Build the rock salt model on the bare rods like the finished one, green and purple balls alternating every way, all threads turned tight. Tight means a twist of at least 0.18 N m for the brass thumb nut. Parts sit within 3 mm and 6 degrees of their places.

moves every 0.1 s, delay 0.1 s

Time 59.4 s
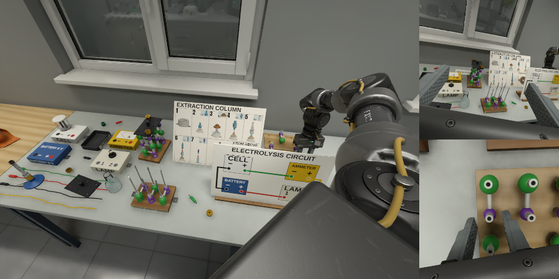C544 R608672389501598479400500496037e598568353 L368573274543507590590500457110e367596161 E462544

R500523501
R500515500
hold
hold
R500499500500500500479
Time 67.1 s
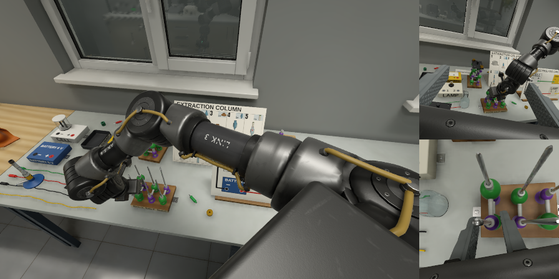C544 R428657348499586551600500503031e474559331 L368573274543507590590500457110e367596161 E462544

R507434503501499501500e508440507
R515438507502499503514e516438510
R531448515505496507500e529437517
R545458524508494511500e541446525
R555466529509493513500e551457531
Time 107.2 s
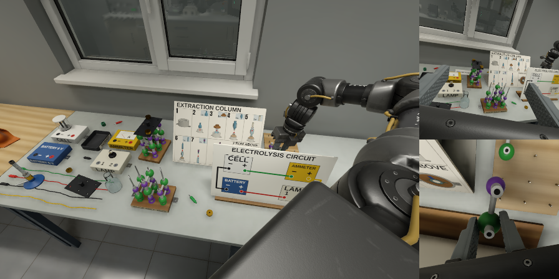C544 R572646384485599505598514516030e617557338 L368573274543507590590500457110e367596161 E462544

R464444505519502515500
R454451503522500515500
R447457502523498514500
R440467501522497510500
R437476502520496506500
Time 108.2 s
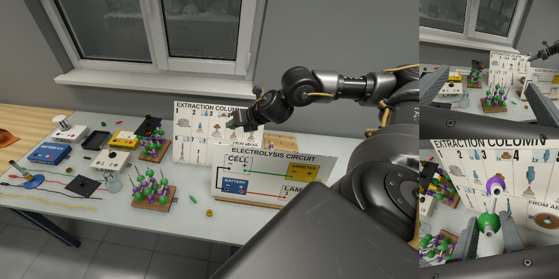C544 R514614386455572553588527538030e607553348 L368573274543507590590500457110e367596161 E462544

R434495492500496499500e432481541
R435499486497497498500
R437502482495499496500
R439506477493501494500
R441510472492503492500
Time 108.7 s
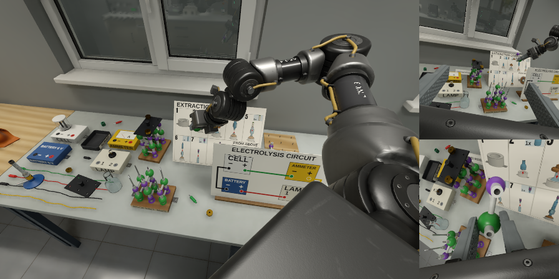C544 R485613380456576548588525541030e577545363 L368573274543507590590500457110e367596161 E462544

R444513469490504490500e401481504
R445516466487505488500e405483495
R446518465485505486500e408482485
R447520466482505485500e415491479
R447521468480504484500e423502475
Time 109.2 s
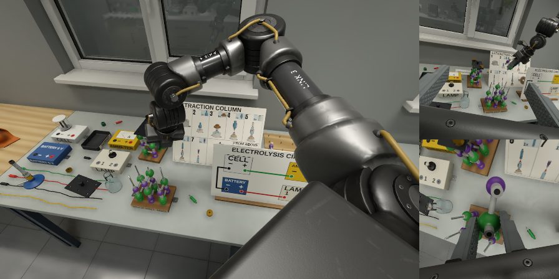C544 R454622363479593530595513528030e521536362 L368573274543507590590500457110e367596161 E462544

R446522468478502484500e424507468
R448520471480501487500e428510463
R453516475484501491500e439514463
R466514481490501495500
R481512488496501498500
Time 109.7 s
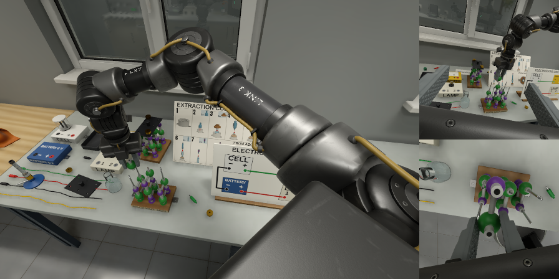C544 R430632349500600500597500524030e489542345 L368573274543507590590500457110e368596161 E462544

R494507496
hold
R501500501
hold
hold
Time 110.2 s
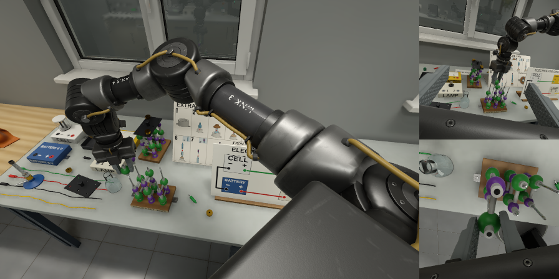C544 R428634348500600500597500523030e486544343 L368573274543507590590500457110e367596161 E462544

R499505500500501500500
R500510500499502500500
R501514500
R501516501
R501530501
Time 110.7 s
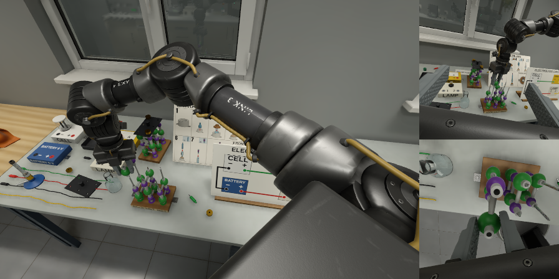C544 R428636348499600499598501521030e485545344 L368573274543507590590500457110e367596162 E462544

R501544502
R499540501
R500527500500500500511
R500512499
R501505499
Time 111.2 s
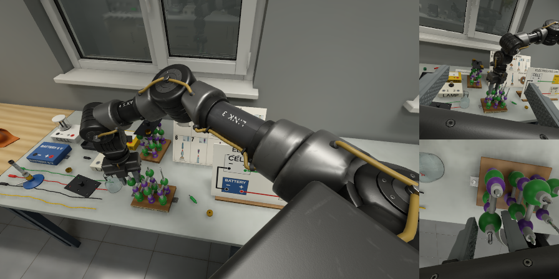C544 R428652348500600499598500521041e484556342 L368573274543507590590500457110e367596161 E462544

hold
hold
hold
R500499500
hold
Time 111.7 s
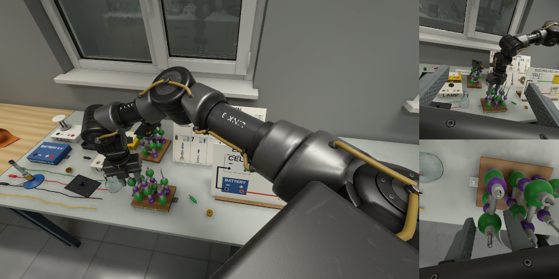C544 R428653348500600499598500521041e484557342 L368573274543507590590500457110e367596161 E462544

hold
hold
R500487500
R501471500
R504453501502500502500
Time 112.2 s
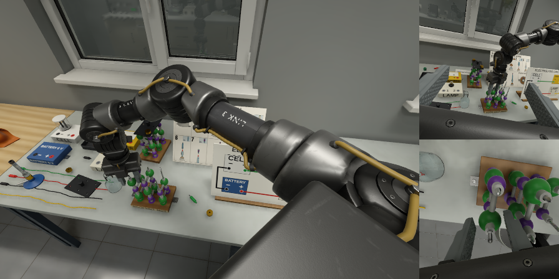C544 R428649348500600499598500521041e484556342 L368573274543507590590500457110e367596161 E462544

R510445502504499503505
R524446509509498508500
R537454516513497513500
R546461522517496517500
R550464526520495519500
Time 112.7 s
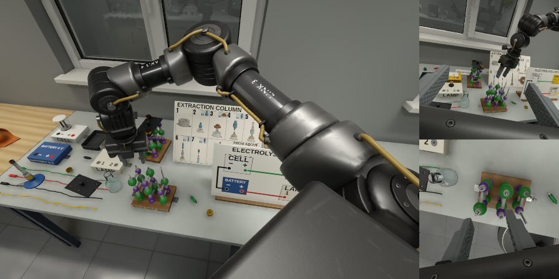C544 R441623354483597517596512526046e508535357 L368573274543507590590500457110e367596161 E462544

R553469528520496518500
R555473529519497516500
R556481531517498513500e576500512
R558487533515499510500e579510508
R560494533513500507500e581521503
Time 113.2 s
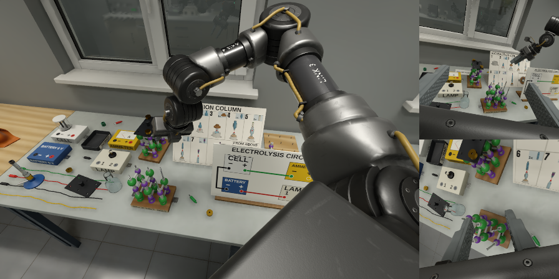C544 R469610369457579544589527537046e548533366 L368573274543507590590500457110e367596161 E462544

R561498533511500504500
R561500532509500503500
R561500530508500503500
R563502527506499502500
R564503524504498500500
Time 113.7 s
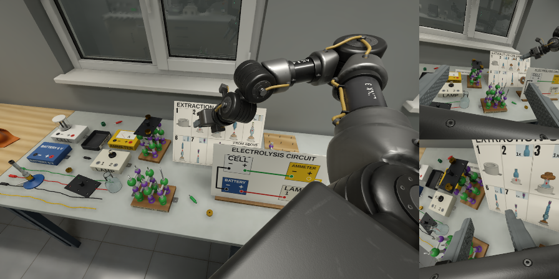C544 R500610385453569555587526542046e593548357 L368573274543507590590500457110e367596161 E462544

R565507519501498498500
R565512513499498495500
R566516508497497492500
R565519504495497490500
R565523502493498489500
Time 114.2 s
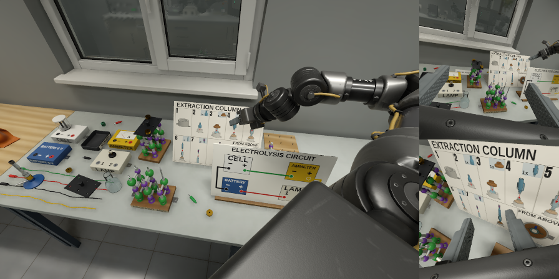C544 R533616391457574551587519545046e621556335 L368573274543507590590500457110e367596161 E462544

R564527501492498487500
R561531502491499486500e512506483
R558535505491500487500e506505491
R552542510492501488500e501502499
R546549514494501489500e495499507
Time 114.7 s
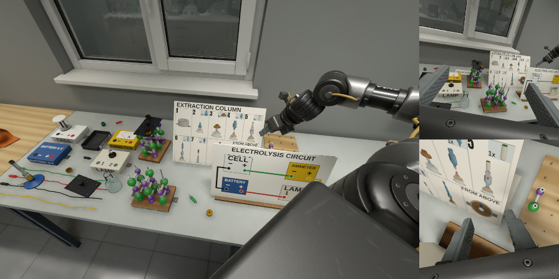C544 R561631392473587540589508545046e627558327 L368573274543507590590500457110e367596161 E462544

R535553520496502492500e488499516
R526556526498504495500
R520556529500504497500
R515553528501503499500
R510542521
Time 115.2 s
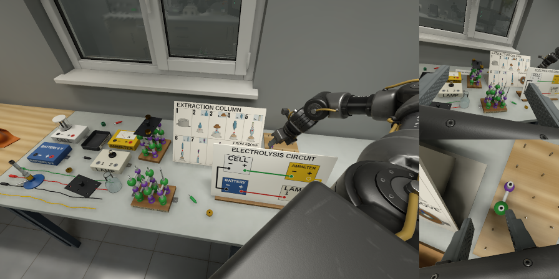C544 R577661405484592536592500540046e617559339 L368573274543507590590500457110e367596161 E462544

R505529511
R501515504
hold
hold
hold
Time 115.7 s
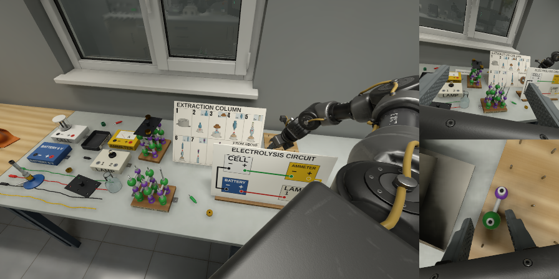C544 R579669408484592537592500540046e612562343 L368573274543507590590500457110e367596161 E462544

R500500500
R500504500
R500515500
R500524499
R500526500501500500500
R500521500e492513505
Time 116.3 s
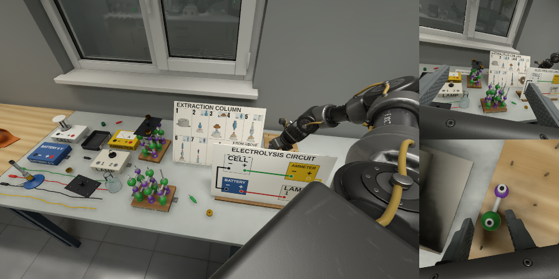C544 R579675408484592537592500540046e608565346 L368573274543507590590500457110e367596161 E462544

R500511500e497509501
hold
hold
R499500499500500500479
R499500500
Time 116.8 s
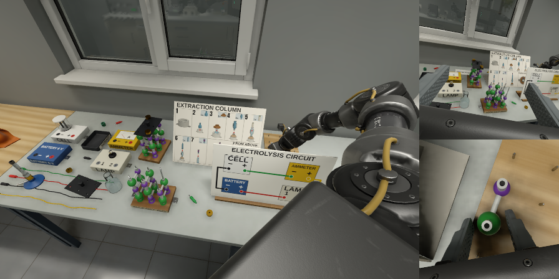C544 R579680408484591538592500540046e608567347 L368573274543507590590500457110e367597161 E462544

hold
hold
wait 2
R500500500
hold
hold
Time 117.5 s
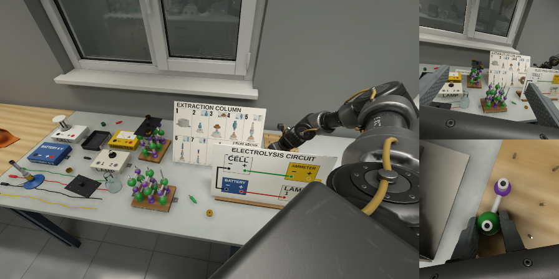C544 R579680408484591538592500540030e608567347 L368573274543507590590500457110e367596161 E462544

R500492500500500500504
R500482500
R500467500
R500455499
R501444499
R500438500
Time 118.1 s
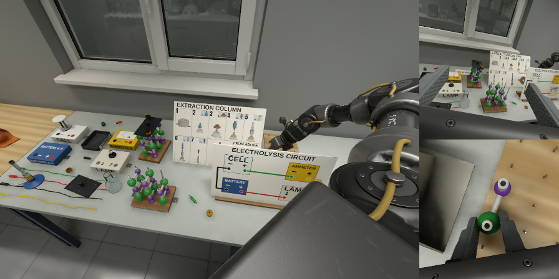C544 R579665408484591538592500540030e616560340 L368573274543507590590500457110e367597161 E462544

R500434501
R500434500
R500434500500501500500
R498434499501501502500
R491436495506501508500e514501480
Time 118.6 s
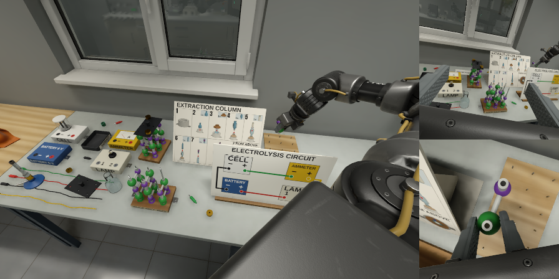C544 R579632408484591539592500539030e624556331 L368573274543507590590500457110e367597161 E462544

R482440488512501513500e520506469
R470447482516499515500e522508466
R458456478516495514500e516509472
R447471478514494511500
R438482481511494509500
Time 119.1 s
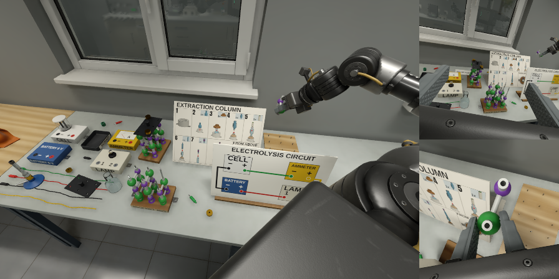C544 R567607402467577554591509542030e631558320 L368573274543507590590500457110e367596161 E462544

R435495484507494508500
R435502486504495507500
R436507486502495506500
R435508485500495505500
R435508485498495504500
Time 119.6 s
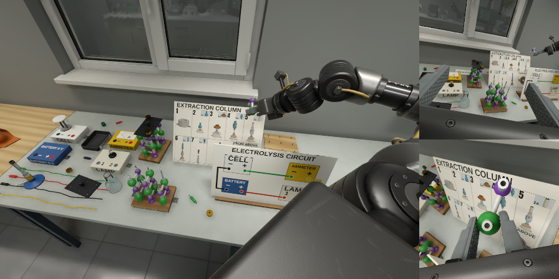C544 R533605393452564559584516552030e623556332 L368573274543507590590500457110e367597161 E462544

R435509484497496503500
R437509483497496501500
R438509480498496500500e444490544
R439509477499496498500e435488543
R441510474501497497500
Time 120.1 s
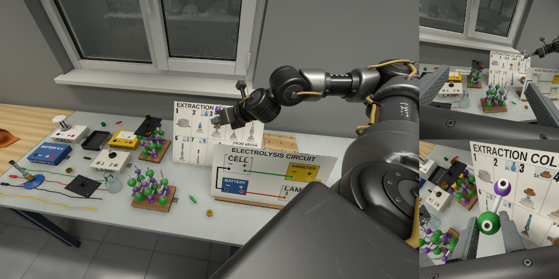C544 R501609384446565553580520557030e597551355 L368573274543507590590500457110e367596161 E462544

R443514469500500496500
R446517466498502495500
R450519464495504492500e383475519
R453522461492506489500e372465502
R457524459489509485500e374455483
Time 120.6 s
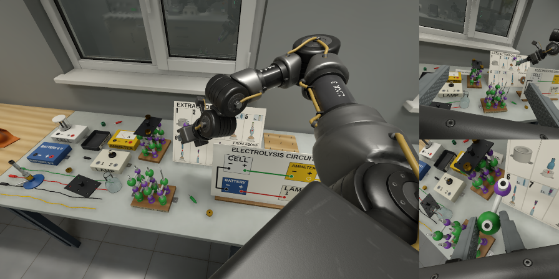C544 R475616369451571551581516556030e557545367 L368573274543507590590500457110e367596161 E462544

R460525457487511483500e388465471
R464524457487510484500e411486469
R469525459488507486500e434505474
R478522471492504491500e456510481
R487517483496502495500e472506486
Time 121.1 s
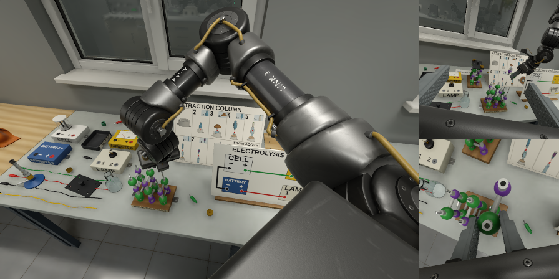C544 R457629350480589541591502541030e508534356 L368573274543507590590500457110e368596162 E462544

R495510493e487503493
Re497499498
hold
hold
R501500500
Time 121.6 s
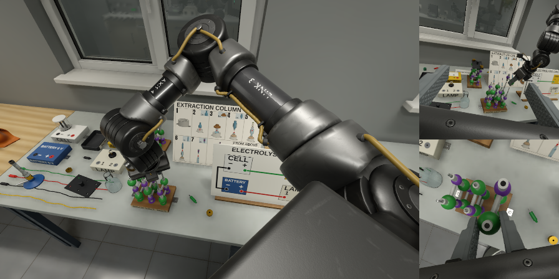C544 R452633345484591538592500539030e500536352 L368573274543507590590500457110e367596161 E462544

R501503500
R501507500500499500500
R501511500500498500500
R501513500
R501519500
